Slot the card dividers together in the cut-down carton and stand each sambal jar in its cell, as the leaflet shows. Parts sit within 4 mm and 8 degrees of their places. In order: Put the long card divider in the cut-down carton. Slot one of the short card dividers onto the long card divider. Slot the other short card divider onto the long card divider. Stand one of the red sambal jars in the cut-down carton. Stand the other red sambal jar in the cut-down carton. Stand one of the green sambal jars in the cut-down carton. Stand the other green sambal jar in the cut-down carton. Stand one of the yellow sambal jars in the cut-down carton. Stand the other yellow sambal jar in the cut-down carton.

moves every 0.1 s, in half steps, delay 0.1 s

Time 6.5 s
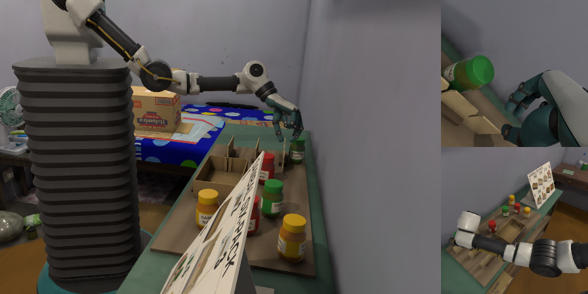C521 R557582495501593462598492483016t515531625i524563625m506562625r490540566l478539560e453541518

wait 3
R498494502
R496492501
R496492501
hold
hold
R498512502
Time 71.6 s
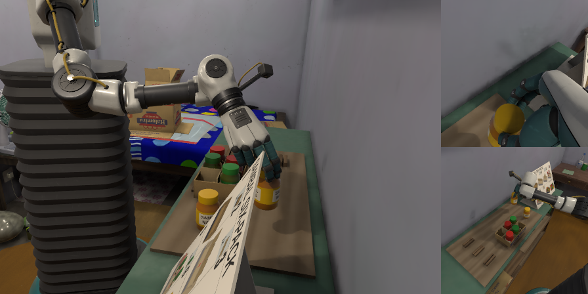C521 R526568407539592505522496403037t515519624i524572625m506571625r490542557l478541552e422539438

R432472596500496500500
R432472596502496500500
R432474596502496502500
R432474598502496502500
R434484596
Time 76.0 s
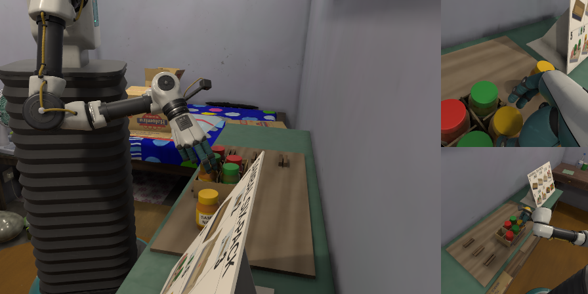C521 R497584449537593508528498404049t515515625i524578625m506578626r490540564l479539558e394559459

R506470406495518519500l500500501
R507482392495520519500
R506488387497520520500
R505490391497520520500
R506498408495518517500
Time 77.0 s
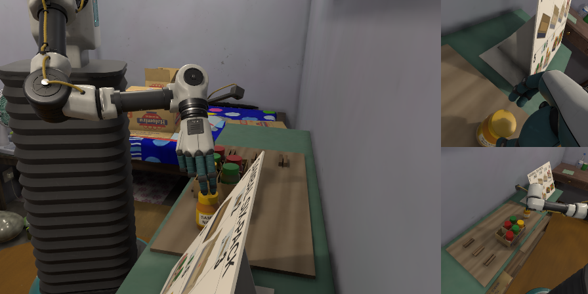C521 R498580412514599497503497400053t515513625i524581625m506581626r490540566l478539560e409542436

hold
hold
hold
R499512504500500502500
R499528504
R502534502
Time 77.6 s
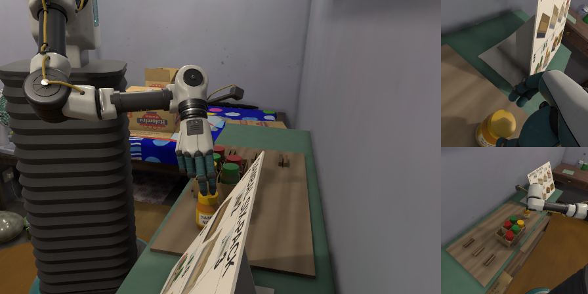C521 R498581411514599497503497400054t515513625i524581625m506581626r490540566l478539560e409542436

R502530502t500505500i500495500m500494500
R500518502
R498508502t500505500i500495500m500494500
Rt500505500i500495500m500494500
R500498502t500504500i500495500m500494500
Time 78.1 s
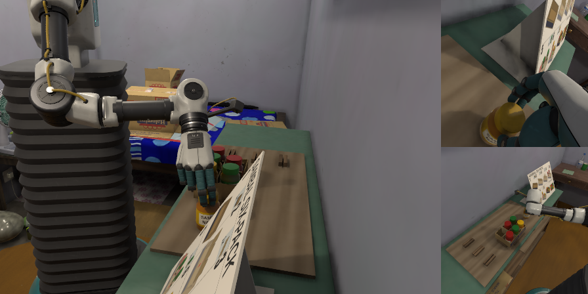C521 R498588412513599497503497400044t515517625i524577625m506576626r490540566l478539560e409546440

Rt500504500i500495500m500494500
Rt500503499i499498500m500497499
Rt501512498i499495499m500494498r500500498l501500498
Rt501520495i499492498m500491496r500500497
Rt502523495i499490498m499489496l501500497
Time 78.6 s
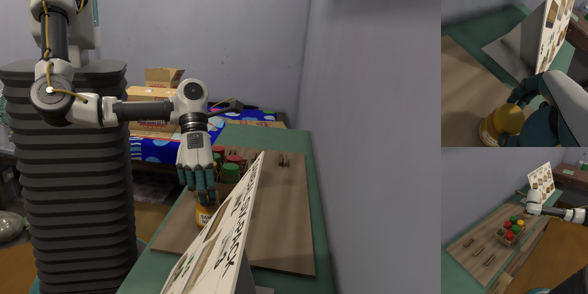C521 R498588412513599497503497400038t515519625i524573626m506572626r490540566l479539559e409546440

R500492502t502523494i499489497m499488496r500500497l501500497
R500470502500498500500i499489498r500500497
R501442506500494500500l500500498
R505414519500486500500r500500497l500500498
R510400538500478500500
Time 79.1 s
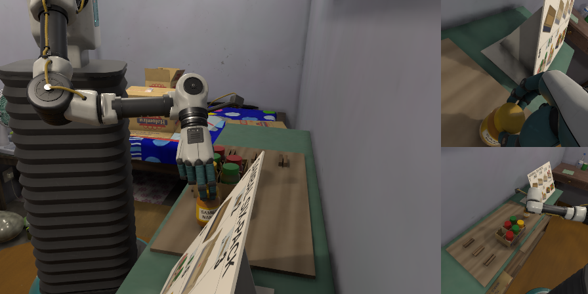C521 R498583412514599498505497400036t515521624i524573625m506571625r490540561l479539555e409543437

R519406564500474500500t501522495r500501497l500501498
R526428584500474500500
R531448601500476500500
R532462607500478500500r500501498l500501498
R533470611500478500500
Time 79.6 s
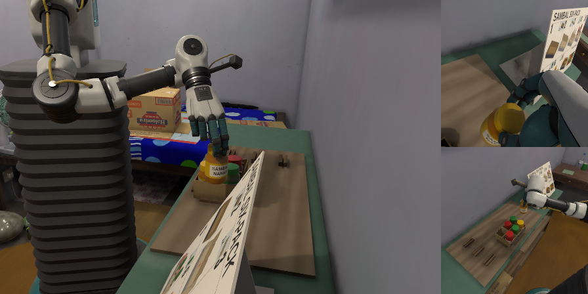C521 R504563431514599500527497404036t515521624i524572625m506571625r490541558l478540553e417548447

R534472609500478500500
R532470609500478500500
R532472609500480500500r500502499l500501500
R532478609500478500500
R532488607500476500500
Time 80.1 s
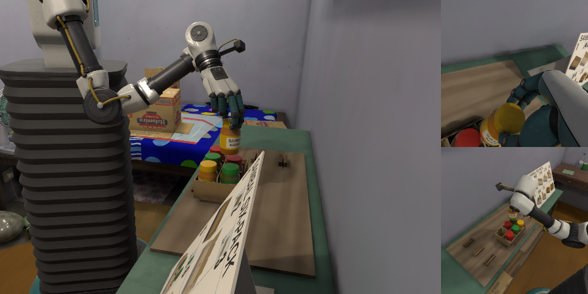C521 R512557458513599503544497410036t515521624i524572625m506571625r490543556l478542551e430557480

R525524590500474500500
R518556570500472500500
R507570540500478500500
R502556514500488498500
R498534502
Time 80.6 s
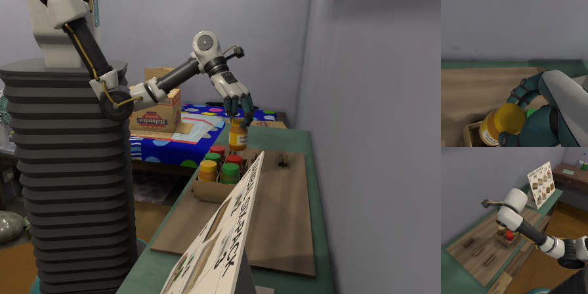C521 R518566475512599505561497421036t515521624i524572625m506571625r490543556l478542551e427559493

hold
hold
hold
hold
hold
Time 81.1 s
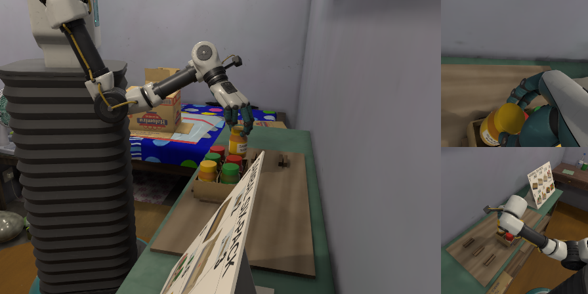C521 R518570475512599505562496422036t515521624i524572625m506571625r490543556l478542551e425560493

hold
R496496499
hold
hold
hold
R496506501502500498500
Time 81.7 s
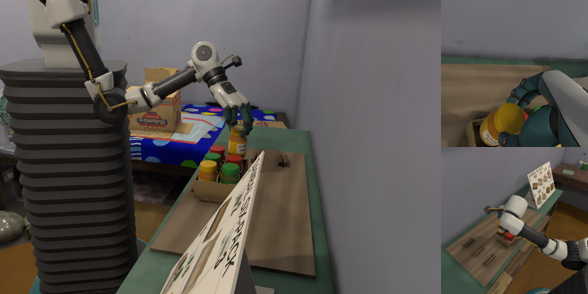C521 R517570475512599506562497422036t515521624i524572625m506571625r490543556l478542551e424560492

R496518501
R496532501
R498542502
R498550502
R498552502
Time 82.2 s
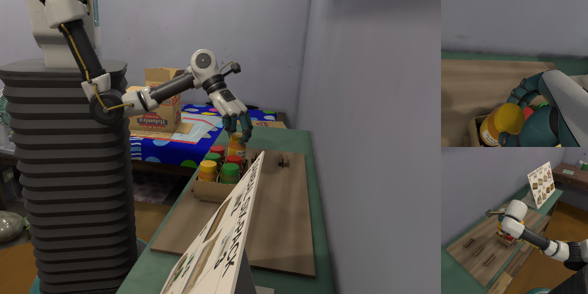C521 R517578475513599507562497422036t515521624i524572625m506571625r490543556l478542551e420562492

R498544502
R498528502
R498512502
hold
hold
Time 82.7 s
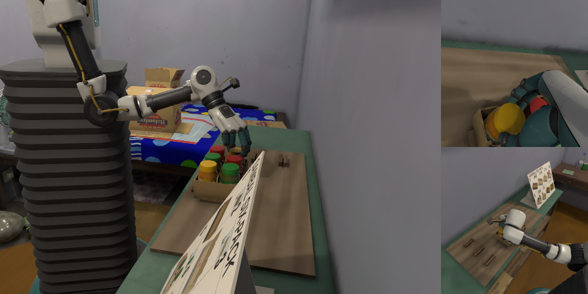C521 R517587475513599507562497422036t515521624i524572625m506571625r490543556l478542551e418562491

R498498502t501517496i499491498m501492498
Rt500506499i499497499m500497499
Rt500499500i500501500m500501500
Rt500497500i500503500m499503500
R500496502t500495500i500505500m500505500
Rt500495500i500506500m500506500r500498504l501498503
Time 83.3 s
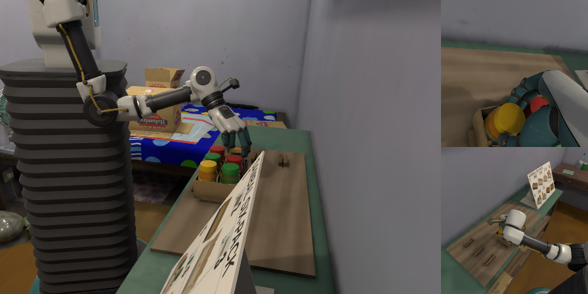C521 R517587475513599507562497422041t515518624i524575625m506574626r490543556l478542551e418562491

Rt500497500i500503500l500499503
Rm500502500r500498507l500499504
R498494502t500501500r500499504l500499502
R498472502l501498504
R497446504r500500502l501499504
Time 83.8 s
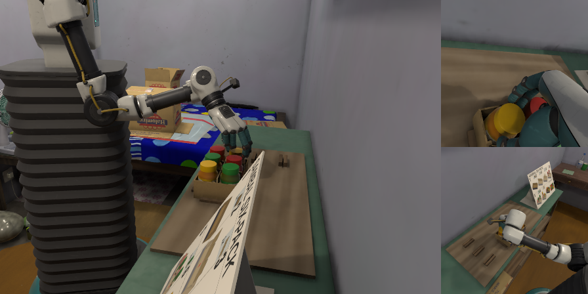C521 R517587475513599507562497422049t515515624i524579625m506579626r490541562l478540555e418562491

R493416503
R487400504t500494500i500506500m500505500r500500502l500500502
R477392504t500487500i500512500m500512500r500500502
R466398506t500488500
R466416506r500499501
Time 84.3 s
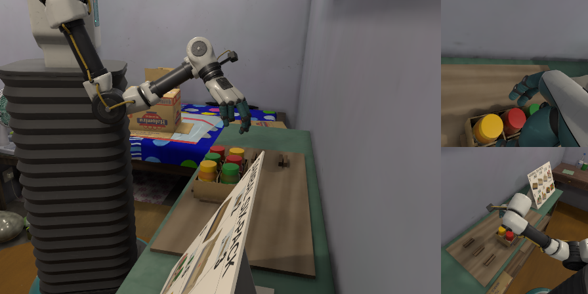C521 R514565475514599507562497422064t515508625i524587626m506586626r490541565l478539559e423561492

R475438506
R485466503
hold
hold
R500496502
hold
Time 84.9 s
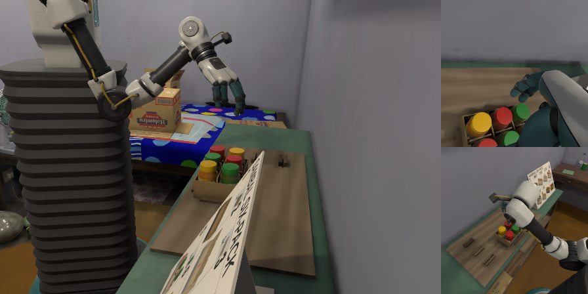C521 R510555476513599507562497422073t515503624i524590625m506591626r490540566l478539559e427559494

hold
hold
hold
hold
hold
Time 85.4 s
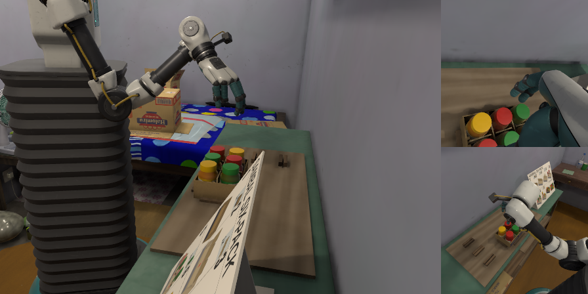C521 R510555476513599507562497422073t515503624i524590625m506591626r490540566l478539559e427559494

hold
hold
hold
hold
hold
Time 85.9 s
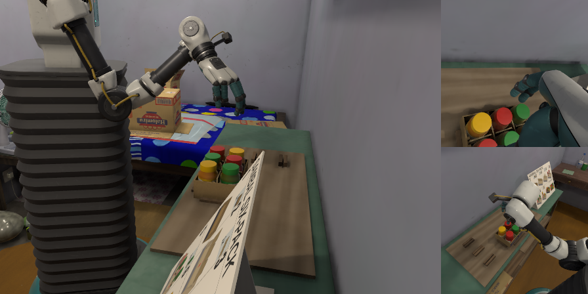C521 R510555476513599507562497422073t515503624i524590625m506591626r490540566l478539559e427559494

done
